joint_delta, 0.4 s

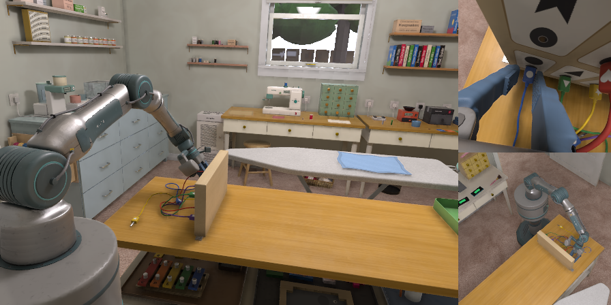R joints 33 64 67 -45 54 -68, 555 -504 836, -24 -52 -82, -90 43 -1, 28. Torso joints 184. Base. Camera -684 -257 1382, 92 -24 -30, -24 -97 4

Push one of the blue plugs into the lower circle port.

R495488513501502504500 B500500500
